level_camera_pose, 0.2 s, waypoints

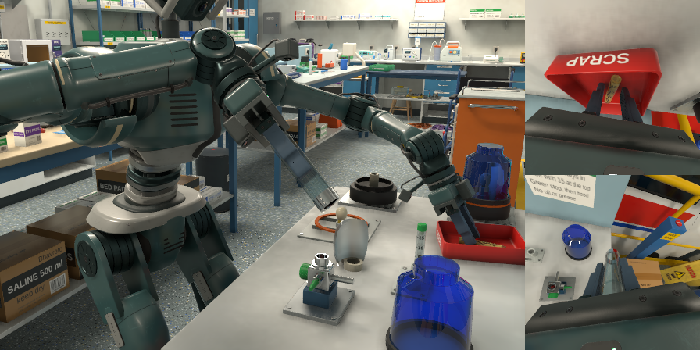R 52 167 619, 59 65 -48, -25 -43 -87, 29. L 436 407 983, 45 84 -30, 55 0 83, 29. Base. Camera 433, 0 27 96, 100 0 0
R513542405559565452475457413029 L609602496545584470555500583029 B500500500

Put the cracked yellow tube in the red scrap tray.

R513541405558566452476458413022 L609596496545584470555501583029
